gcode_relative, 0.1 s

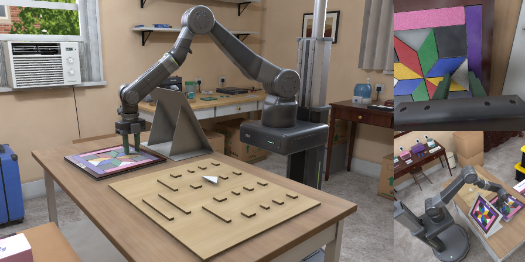R 621 -263 30, -1 0 -100, -100 -9 1, 36. Base. Camera 1174 888 428, -59 -77 -25, -80 60 0

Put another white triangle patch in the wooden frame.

G91 G1 X0.1 Y-0.3 Z-0.6 A0.0 B0.0 C0.0 S46.1
